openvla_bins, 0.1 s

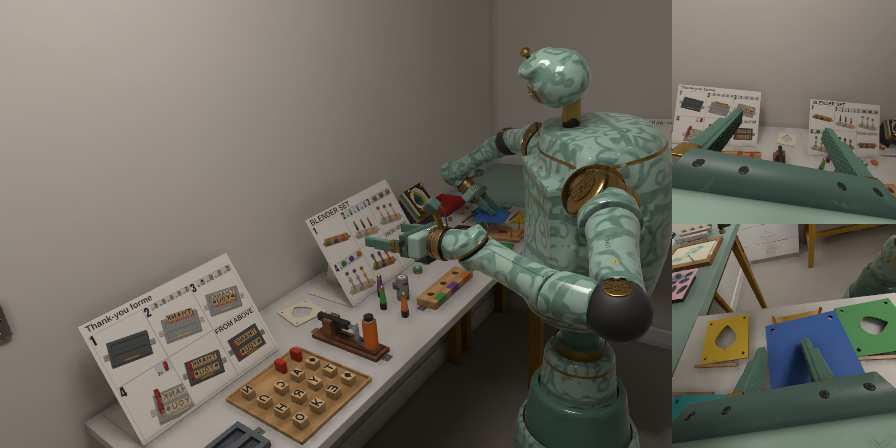R 590 -52 1990, 72 67 -18, -53 36 -77, 47. L 116 23 1168, -70 -11 71, 71 -24 67, 110. Base. Camera 837, -12 -92 -37

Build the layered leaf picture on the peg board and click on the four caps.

129 128 128 129 131 128 104 128 128 128 128 128 128 255 128 128 128
